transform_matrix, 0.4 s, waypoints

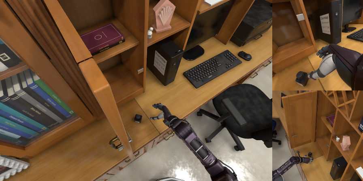R 291 -524 115, 81 -4 -59, -5 -100 0, 62, tips 12 2 105, 17 76 106, 3 77 105, -11 77 102, -23 79 90. Camera 295 -199 873, 13 -50 -86, -98 -21 -3
matrix: 0.590 -0.055 0.805 0.291 -0.033 -0.999 -0.044 -0.524 0.806 0.000 -0.591 0.115; gripper: 0.062; thumb: 0.012 0.002 0.105; index: 0.017 0.076 0.106; middle: 0.003 0.077 0.105; ring: -0.011 0.077 0.102; little: -0.023 0.079 0.090

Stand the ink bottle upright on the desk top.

done
